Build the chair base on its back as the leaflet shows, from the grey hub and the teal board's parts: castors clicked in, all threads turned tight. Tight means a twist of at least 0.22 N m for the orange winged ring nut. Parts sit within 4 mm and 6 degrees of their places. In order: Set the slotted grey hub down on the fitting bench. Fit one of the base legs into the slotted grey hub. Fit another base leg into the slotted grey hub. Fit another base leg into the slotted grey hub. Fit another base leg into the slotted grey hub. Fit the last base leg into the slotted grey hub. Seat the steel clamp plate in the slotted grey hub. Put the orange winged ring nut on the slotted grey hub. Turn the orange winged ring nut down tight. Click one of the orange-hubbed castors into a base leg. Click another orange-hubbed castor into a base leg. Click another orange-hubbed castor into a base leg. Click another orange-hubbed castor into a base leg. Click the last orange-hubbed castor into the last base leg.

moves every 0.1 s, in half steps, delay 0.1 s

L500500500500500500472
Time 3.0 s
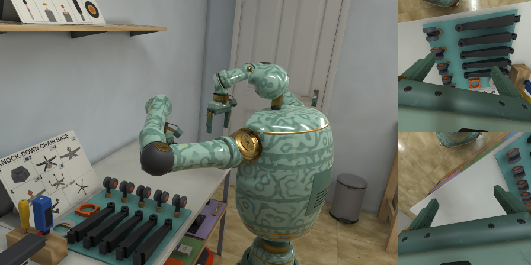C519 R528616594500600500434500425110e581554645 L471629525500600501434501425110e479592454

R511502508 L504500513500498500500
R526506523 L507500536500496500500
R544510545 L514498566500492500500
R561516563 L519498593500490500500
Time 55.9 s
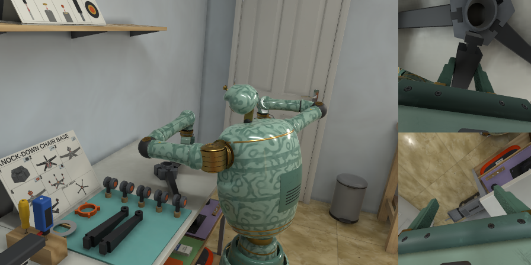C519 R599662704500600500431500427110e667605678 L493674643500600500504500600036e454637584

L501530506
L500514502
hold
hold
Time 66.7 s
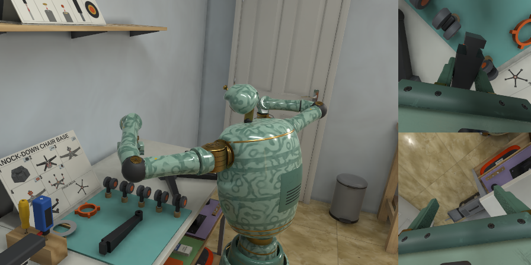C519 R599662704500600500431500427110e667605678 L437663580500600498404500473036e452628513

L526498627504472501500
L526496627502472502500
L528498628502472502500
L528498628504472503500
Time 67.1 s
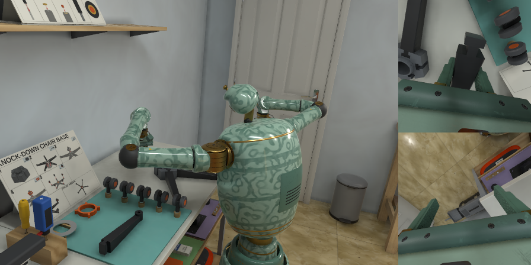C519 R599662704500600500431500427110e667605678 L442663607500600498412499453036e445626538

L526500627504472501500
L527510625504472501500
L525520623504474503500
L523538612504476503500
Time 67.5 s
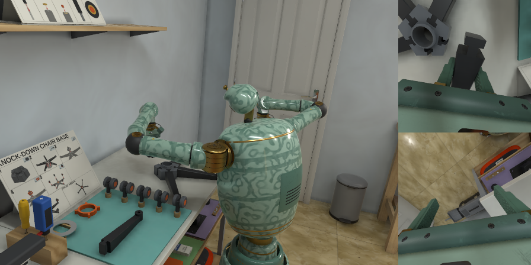C519 R599662704500600500431500427110e667605678 L448664634501600498423500436036e446624564

L520552598504478503500
L516558574504482503500
L512554553502488502500
L506548530502494502500e517538528
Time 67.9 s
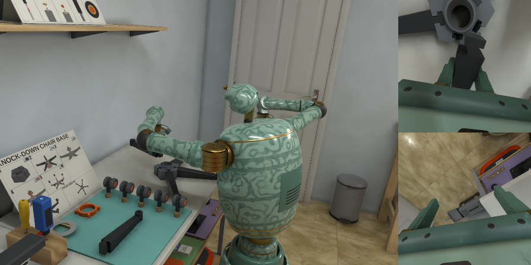C519 R599663704500600500431500427110e667605678 L452674655501600499435499424036e454628583

L501538515e508534510
L499522504e502518500
hold
L500498498
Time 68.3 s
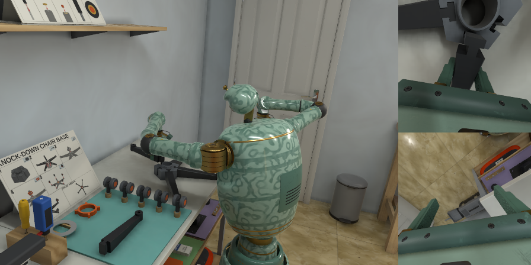C519 R599663704500600500431500427110e667605678 L453683659500600499437499422036e456634587

hold
hold
L500498500502498500500
L500500502
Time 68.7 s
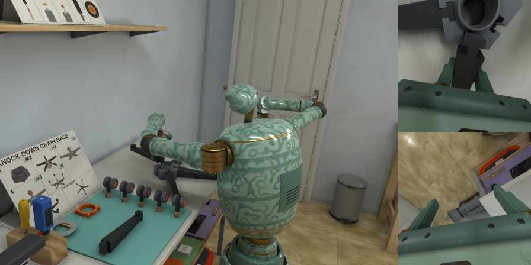C519 R599663704500600500431500427110e667605678 L453683659500600499437499422036e456634587

L497504504502500498500
L497506504502500498500
L500508502
L502508500502500500500
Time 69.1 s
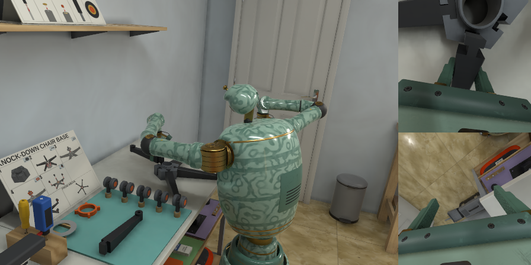C519 R599663704500600500431500427110e667605678 L453684660501600500438501422036e456635587

L502508498
L500508498
L500510498
L500508500
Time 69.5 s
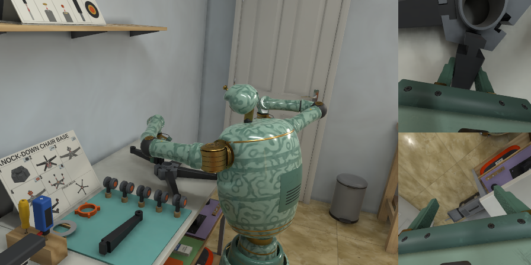C519 R599663704500600500431500427110e667605678 L453687660501600501438501422036e456637587

L500502500
hold
hold
L500512498
L500528498
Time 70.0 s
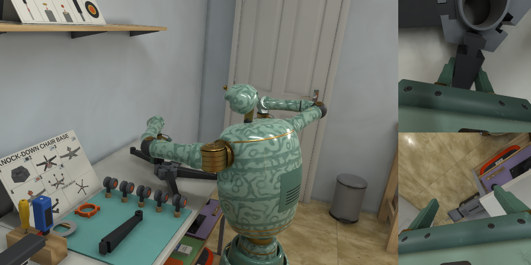C519 R599663704500600500431500427110e667605678 L453688660501600501438502422036e457638587

L500534500
L502528500
L502522498
L500516498
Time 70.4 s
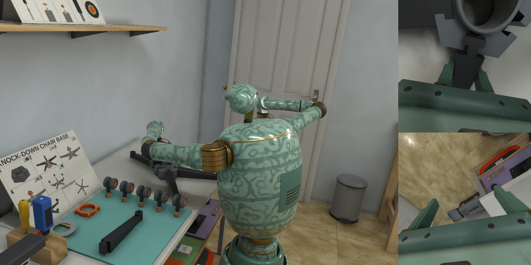C519 R599663704500600500431500427110e667605678 L453694660501600501438501422036e457641587

L500510500
L500502500
hold
hold
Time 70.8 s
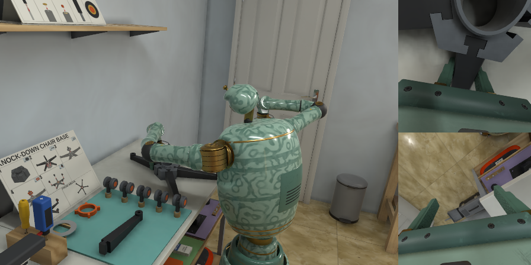C519 R599663704500600500431500427110e667605678 L453697660501600501438502422036e457643587

L500500500500500500520
hold
hold
hold
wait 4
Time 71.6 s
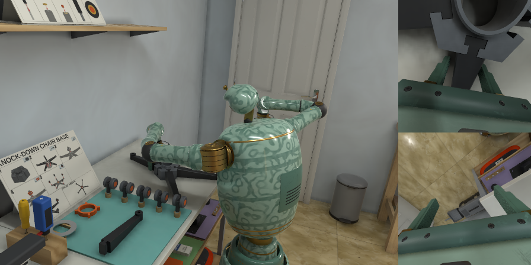C519 R599663704500600500431500427110e667605678 L453697660501600501438502422056e457643587

L500486498
L500466498
L499442494
L499424484500504500500
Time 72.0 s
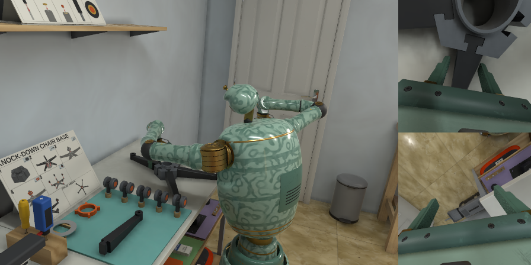C519 R599663704500600500431500427110e667605678 L453692660501600501437502422056e457641587

L497414463500508500500
L494414436500514500500
L489424410498520500500
L488444392498524500500
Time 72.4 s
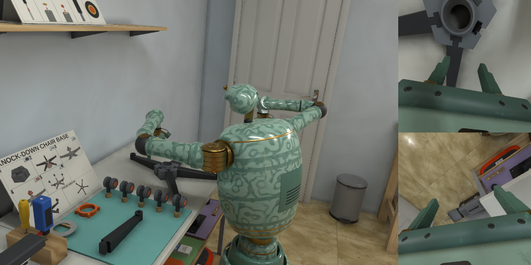C519 R599663704500600500431500427110e667605678 L452675650501600502432502427056e452632579

L489464380498526498500
L488478373498526498500
L488488371496526497500
L488496371496528499500
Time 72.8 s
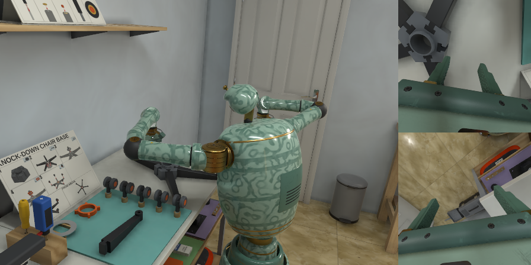C519 R599663704500600500431500427110e667605678 L449667624501600502419502441056e445627556

L488500371498528500500e507514379
L486500371498528498500
L486500371496528499500
L488500371496528499500
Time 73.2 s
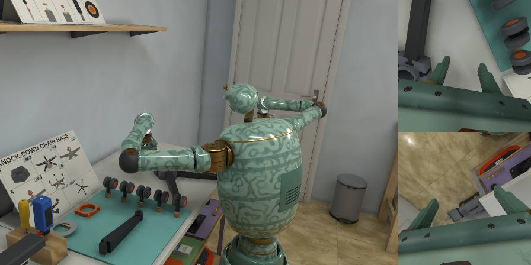C519 R599662704500600500431500427110e667605678 L447667597501600501409501459056e446629529

L488500371498528500500
L489500369498528498500
L489500369498526498500
L486500371498526500500
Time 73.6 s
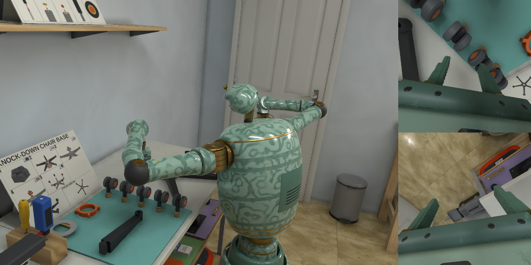C519 R599662704500600500431500427110e667605678 L444667570501600501402501478056e457628504

L486500371498528500500
L488500371498528500500e591484422
L488498371498528500500e593492430
L488500371498528500500e588500444
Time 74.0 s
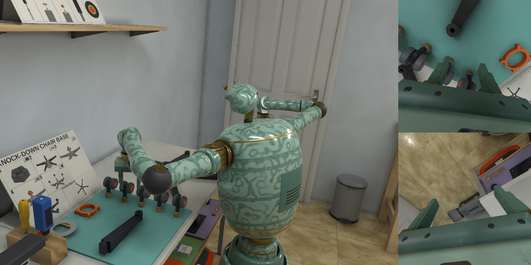C519 R599663704500600500431500427110e667605678 L441667543501600501400501499056e476623484

L488502371498526500500e582506455
L486506371500526500500e574514465
L488512375500526500500e564524474
L488520382498526502500e555532480
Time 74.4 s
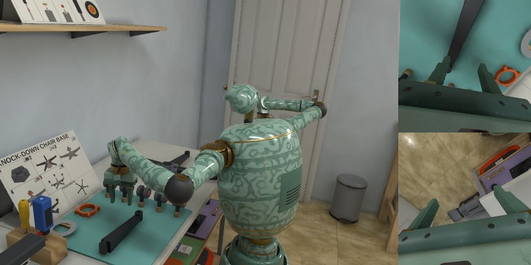C519 R599663704500600500431500427110e667605678 L439668516501600501402500518056e494625474

L490528396498522502500e537534489
L492536417498518500500e530534492
L495538444498512500500e517532497
L496538469
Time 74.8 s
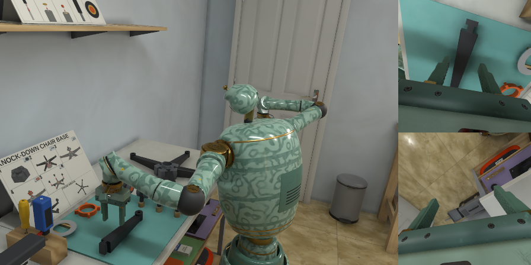C519 R599662704500600500431500427110e667605678 L437675496500600501406500533056e503632471

L498530487498502502500
hold
hold
L500498500500500500500
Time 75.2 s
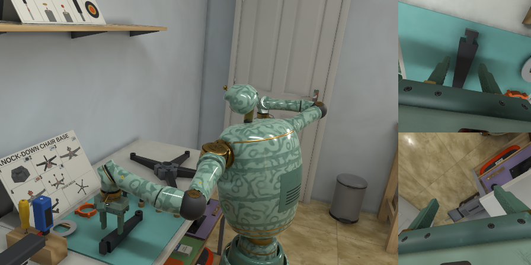C519 R599662704500600500431500427110e667605678 L437680494500600500406500535056e505636471

hold
L500510498
L500526498
L500542498
L500550498e504528503
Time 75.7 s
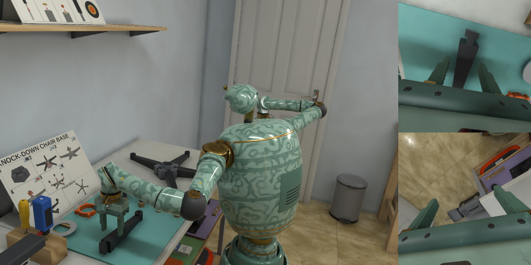C519 R599662704500600500431500427110e667605678 L437682494500600500406500535056e505637471

L500550498e501530504
L500544500e501526504
L500530500
L500512500
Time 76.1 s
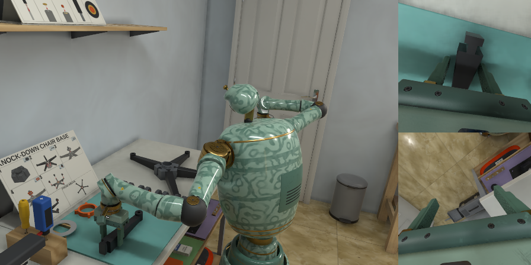C519 R599663704500600500431500427110e667605678 L437693493500600500406500535056e505642471

hold
hold
hold
L500498500500500500460
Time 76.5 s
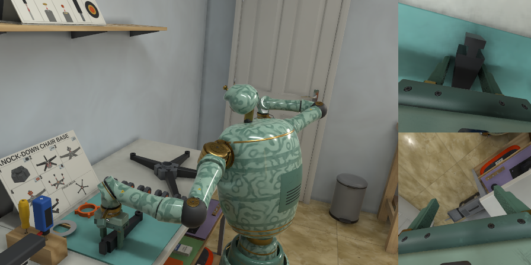C519 R599662704500600500431500427110e667605678 L436695493500600500406500535056e505643472

L500498500500500500460
L500500500500500500460
L502500500500500500490
L500488500500500500490
L500468500500500500490
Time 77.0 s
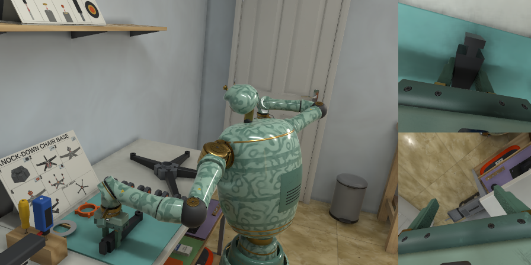C519 R599662704500600500431500427110e667605678 L436695493500600500406500535036e505643472

L501442504500498500500e494474497
L502424509500494500500e493464497
L502412523500488500500e486450497
L503406545500478498500e475438501
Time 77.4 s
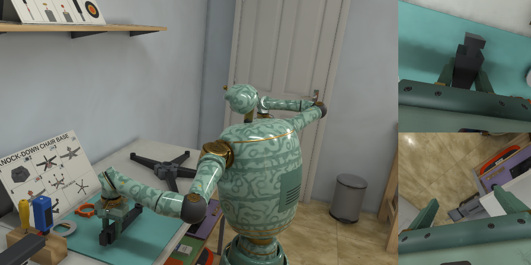C519 R599662704500600500431500427110e667605678 L437684494500600500406500533036e505638471

L507412571500464498500e468434506
L510430594500452500500e463438511
L513452611502444500500e456446518
L513470621502440500500e447460522
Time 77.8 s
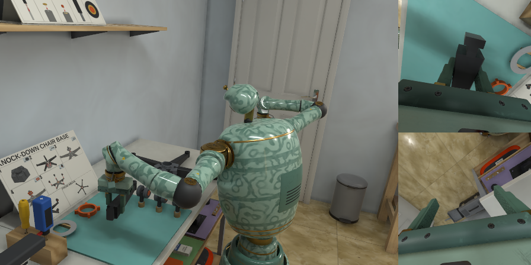C519 R599662704500600500431500427110e667605678 L438666508500600499400500509036e499625472

L514484625502438500500e435468532
L514492625502438500500e428482537
L514498625504438501500e420500546
L514498625504436501500e411514558
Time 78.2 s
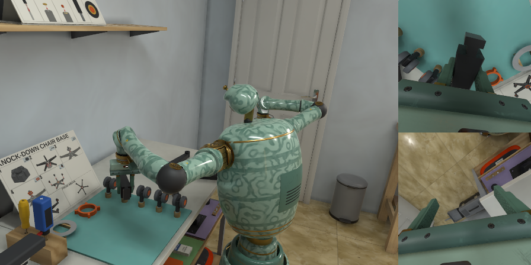C519 R599662704500600500431500427110e667605678 L441662534500600499407499464036e486618478

L514498625502436500500e402538573
L514498627502438500500
L514498627504438501500
L516500625504436501500
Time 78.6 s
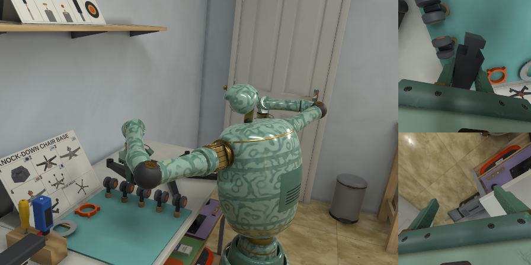C519 R599662704500600500431500427110e667605678 L444662560500600499434499425036e465625494

L515498623502436502500e433522615
L515496623502438502500e447494614
L515496623502436502500e459476608
L517500623502436502500e469466606
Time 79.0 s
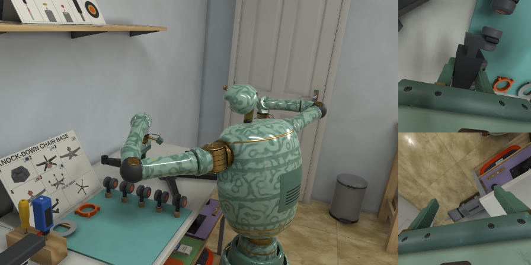C519 R599662704500600500431500427110e667605678 L446663586500600499475499403036e450631519

L515506621504436503500e480468604
L513514621504438503500e490476606
L513530613504442503500e497484599
L509548600504448503500e503500588
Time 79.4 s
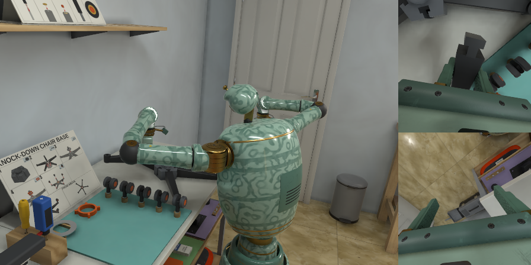C519 R599662704500600500431500427110e667605678 L450664613501600499521499402036e445625543

L507558579504456503500
L505558556504468501500
L504554533502480500500
L501546516502490502500
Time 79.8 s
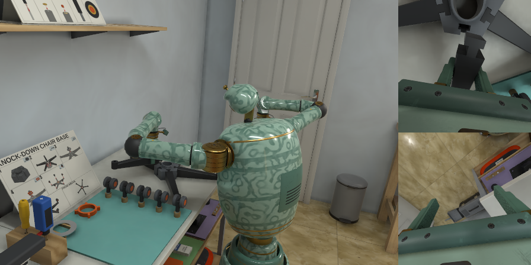C519 R599663704500600500431500427110e667605678 L451675631500600499551499414036e446627559

L499530504502496502500
L500512500
hold
hold
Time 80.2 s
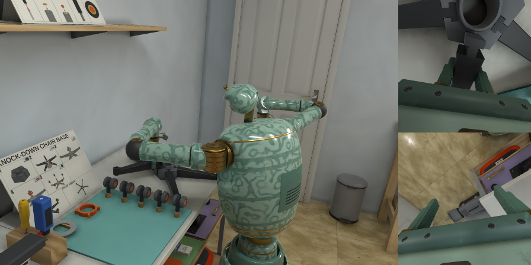C519 R599663704500600500431500427110e667605678 L452682633500600500555500416036e446631561

L500500498
L498504498
L499506496
L499508496502500500500
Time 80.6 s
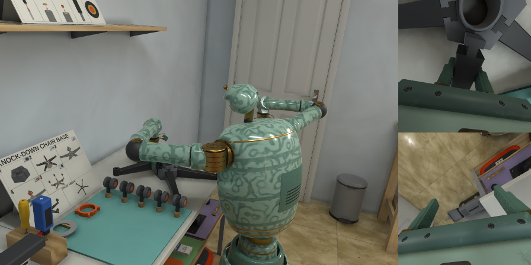C519 R599663704500600500431500427110e667605678 L451683633500600500555500416036e446631561

L498508498
L500508498
L500510500
L500510500
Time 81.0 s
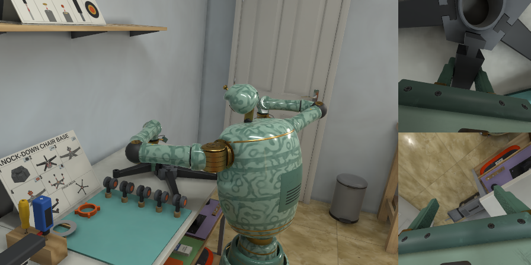C519 R599663704500600500431500427110e667605678 L451685633500600501555501416036e446633560

L500508498
L500504498
hold
hold
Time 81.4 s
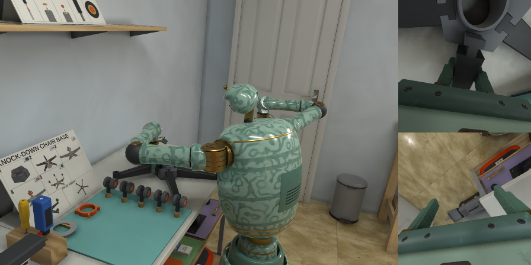C519 R599663704500600500431500427110e667605678 L451687633500600501555501416036e446634560

L502512498
L502528498
L500534500
L500530500
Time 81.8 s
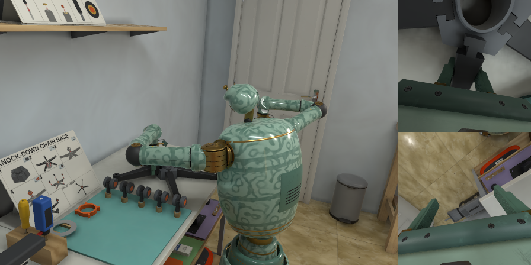C519 R599663704500600500431500427110e667605678 L451692633500600501555501416036e446636560

L500524498
L500516498
L500508498
hold
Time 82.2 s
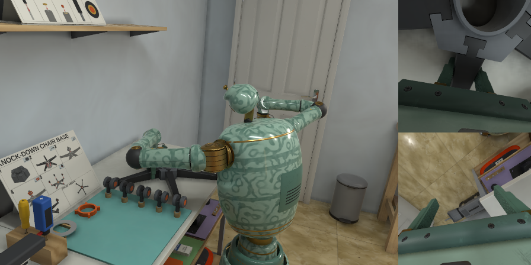C519 R599663704500600500431500427110e667605678 L451696633500600501555501416036e446639560

hold
L500502500
L500506500
hold
L500508500
hold
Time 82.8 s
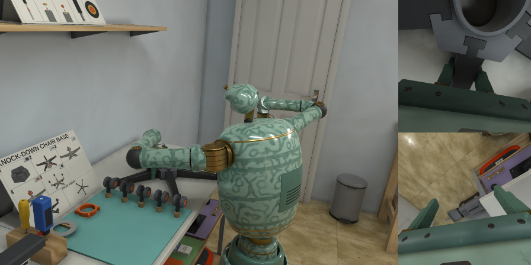C519 R599663704500600500431500427110e667605678 L451696633500600501555501416036e447639560

hold
L500498500
hold
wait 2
L500500500500500500540
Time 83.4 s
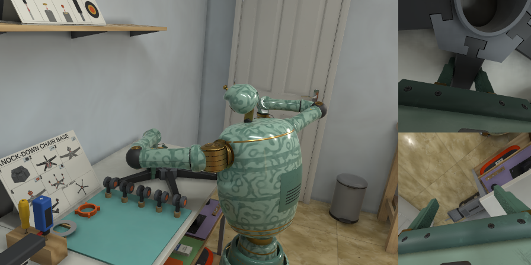C519 R599663704500600500431500427110e667605678 L451696633500600501555501416036e446639560

L500500500500500500540
L500500498500500500540
L500498498500500500535
hold
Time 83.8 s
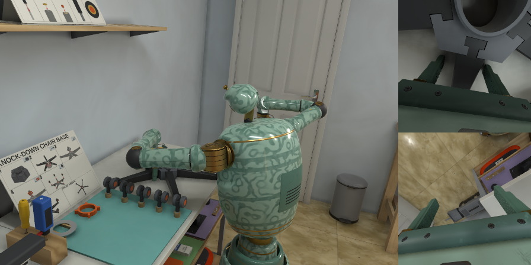C519 R599663704500600500431500427110e667605678 L451697633500600501555501416076e446639560

hold
hold
L500486500
L500468498
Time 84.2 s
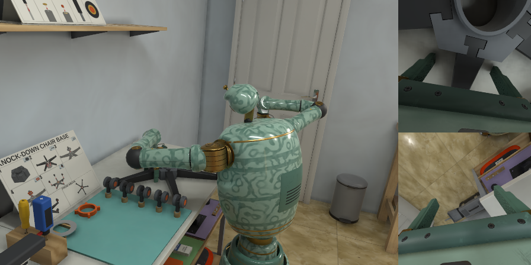C519 R599663704500600500431500427110e667605678 L451697633500600501555501416110e446639560

L496448487500502500500
L487434473500506500500
L473430450498512500500
L461434427498516500500
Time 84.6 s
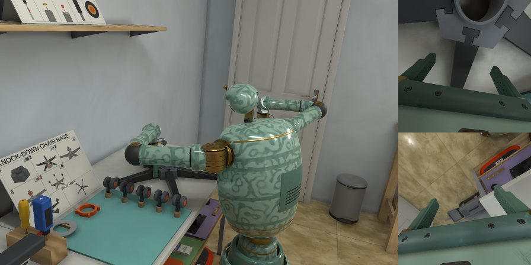C519 R599663704500600500431500427110e667605678 L450687630500600502553501415110e445633557

L452440411498518500500
L446444402498520500500
L443452395498524498500
L443458393498524498500
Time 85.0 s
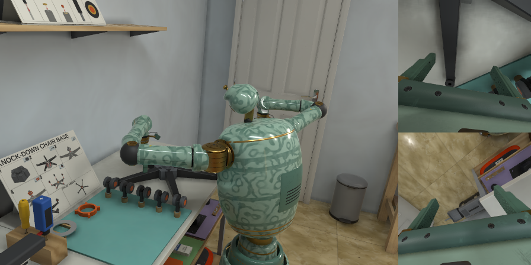C519 R599663704500600500431500427110e667605678 L440674612500600501542501409110e445627540

L442468391498524500500
L440474389498524500500
L439482386498524500500
L439490386498524500500
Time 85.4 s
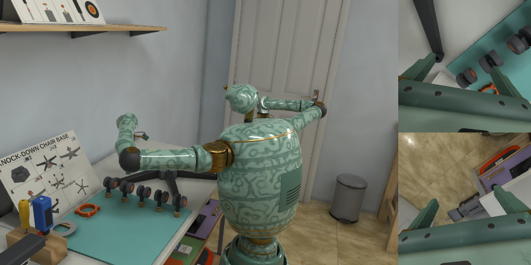C519 R599663704500600500431500427110e667605678 L428666590500600501525501403110e449625521

L439498386498524500500
L439502386498524500500
L441504387498524502500
L441508387498524502500
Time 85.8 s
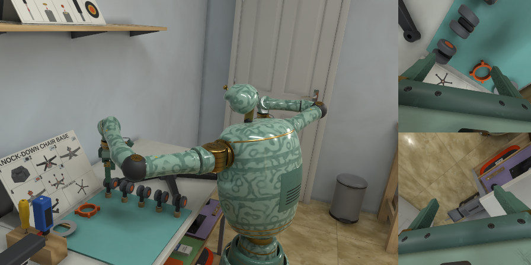C519 R599663704500600500431500427110e667605678 L415665566501600501507501400110e455626507

L440516389498524500500
L440524389498524500500
L442530391500524502500
L442534391500524502500
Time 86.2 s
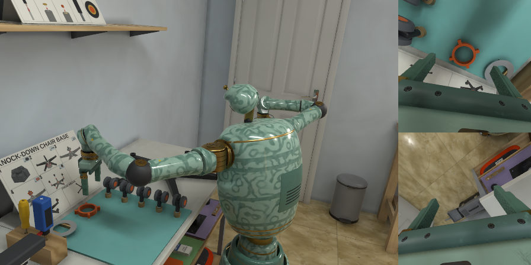C519 R599662704500600500431500427110e667605678 L402668542501600500489500401110e459627500

L447538398498522502500
L451538407498520502500
L460536423498516502500
L467534439500514502500
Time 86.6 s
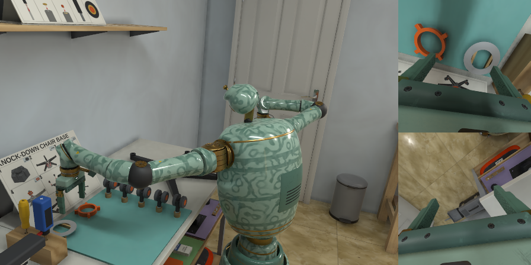C519 R599662704500600500431500427110e667605678 L391676520501600500472500404110e460628500

L477534459
L486534477498504502500
L494524491
hold
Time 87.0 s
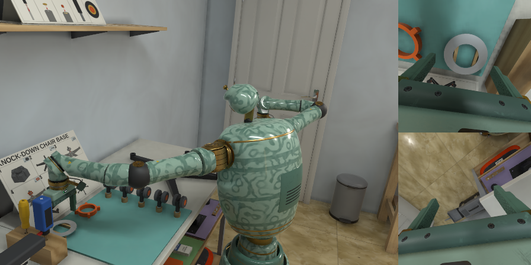C519 R599662704500600500431500427110e667605678 L386684511500600500466500406110e458630503

hold
L500500498
hold
hold
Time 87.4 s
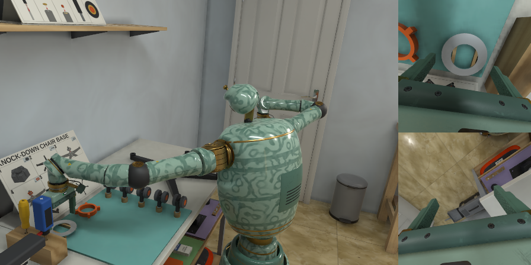C519 R599662704500600500431500427110e667605678 L385685511500600499466500406110e457630503

L500512500
L500530502502502500500
L500540502
L500540500
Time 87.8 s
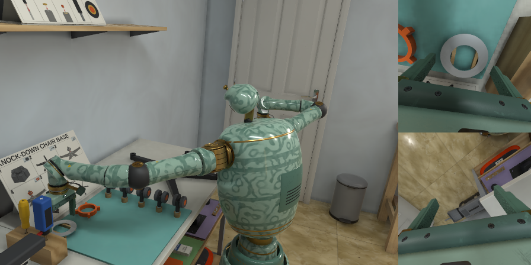C519 R599663704500600500431500427110e667605678 L385688511500600500465500406110e457631504

L500528500
hold
hold
hold
